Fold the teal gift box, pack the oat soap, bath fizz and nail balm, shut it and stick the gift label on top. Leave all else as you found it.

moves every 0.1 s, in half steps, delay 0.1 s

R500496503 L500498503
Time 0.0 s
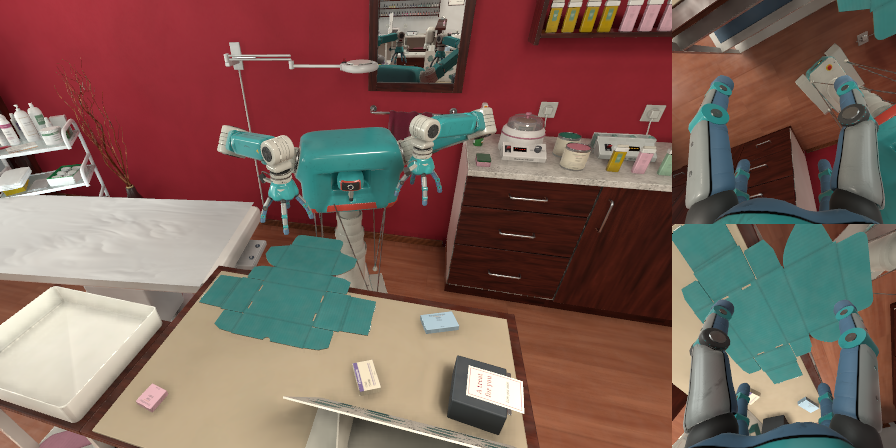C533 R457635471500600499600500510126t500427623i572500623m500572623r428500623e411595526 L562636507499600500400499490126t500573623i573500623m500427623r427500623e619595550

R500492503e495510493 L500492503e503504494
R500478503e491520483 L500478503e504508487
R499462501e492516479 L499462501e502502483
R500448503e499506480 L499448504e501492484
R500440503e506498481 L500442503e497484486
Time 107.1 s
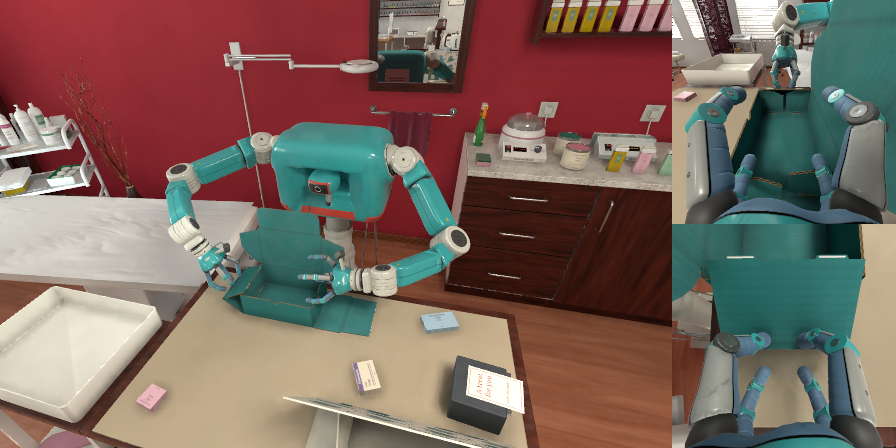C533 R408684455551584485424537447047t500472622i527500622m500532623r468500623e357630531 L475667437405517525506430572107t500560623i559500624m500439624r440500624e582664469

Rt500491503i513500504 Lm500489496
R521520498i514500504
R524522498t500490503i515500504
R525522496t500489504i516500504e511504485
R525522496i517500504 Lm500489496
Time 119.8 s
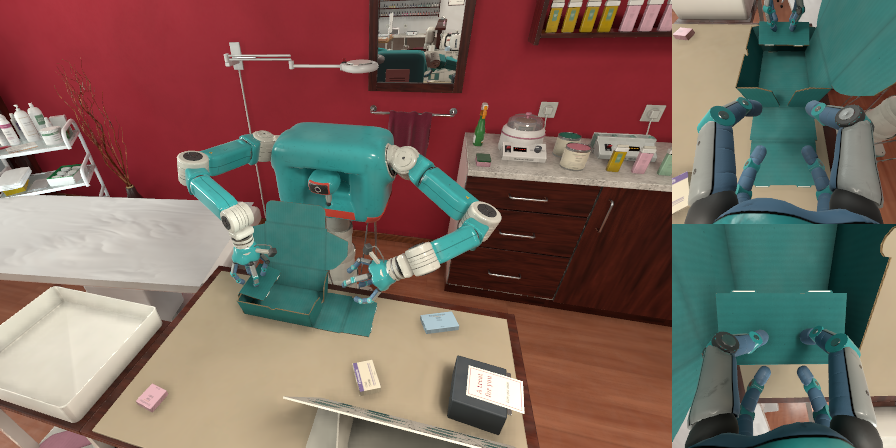C533 R429674449503600496413501450050t500468623i532500624m500531623r468500623e381609505 L506666429421558521479442578065t500540623i540500623m500461623r461500623e600641467

hold
hold
L487496505508486486500t500506500i506500500m500494500r494500500
L476492508514474473500t500514500i514500500m500485500r485500500
L469490510519468468500t500517500i517500500m500483500r483500500
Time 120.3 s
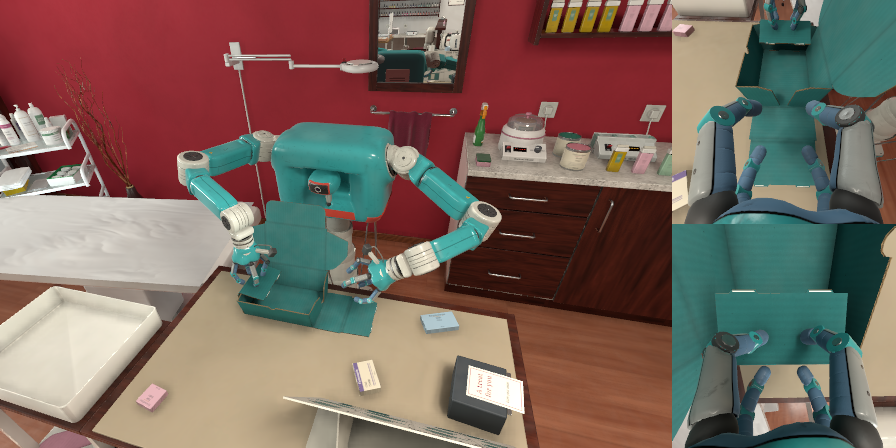C533 R428674449503600497413501450050t500468623i532500623m500531623r468500623e381609505 L503665430425564518466440573077t500546623i545500623m500455623r455500623e600638465

Ri502500500 L469492510519468468500m500487500
L471492508519468468500
L471492508519468468500
L469492510519468468500
L469492510519468468500
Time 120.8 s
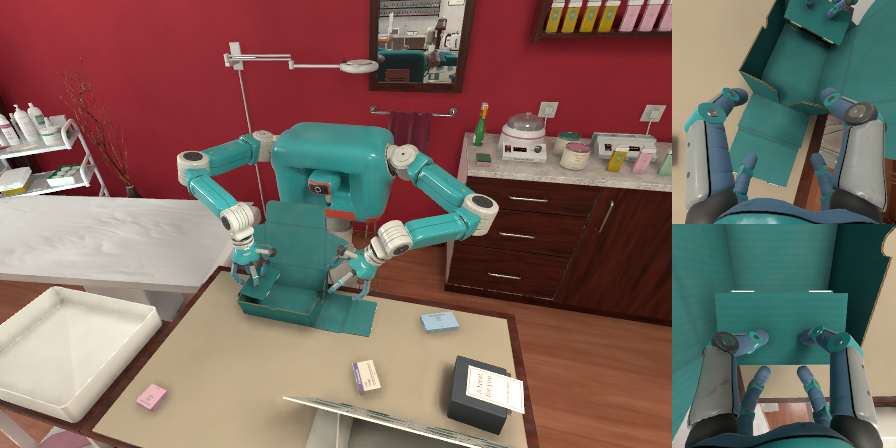C533 R428674449503600497413501450050t500468623i533500623m500531623r468500623e381609505 L496664431441580511433444550102t500558623i557500623m500443623r443500623e590628458

L468494508517468467500
Ri501500501 L464498510514470467500
L459510512507480471500
L458522513500490473500
L458528513496496478500
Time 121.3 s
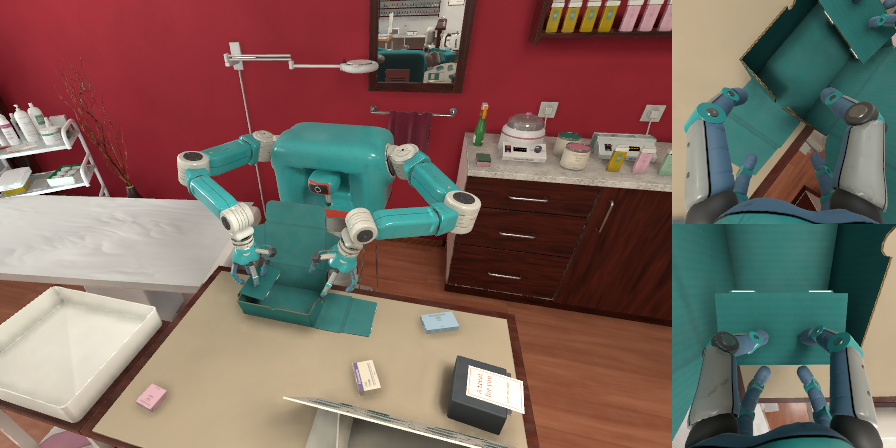C533 R428674449503600497413501450050t500468623i532500623m500531623r468500623e381609505 L487666434464593510411463525102t500558623i557500623m500443623r443500623e573623451

L461526513494500480500
L476514508497500489500
L492502503498500496500
Ri500500501 L501498501
hold
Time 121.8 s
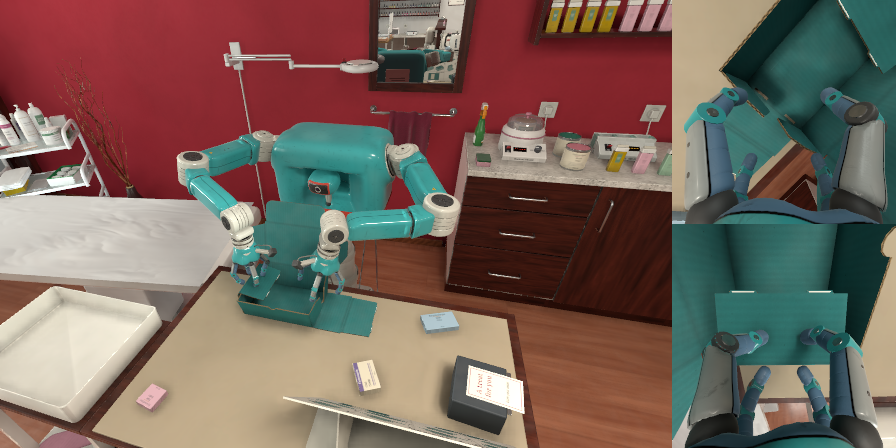C533 R429674449503600497413501450050t500468623i532500623m500531623r468500623e381609505 L481671436476597507407475525102t500558623i557500623m500443623r443500623e564623449

hold
hold
L500498503
Ri501500500
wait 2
L503508503
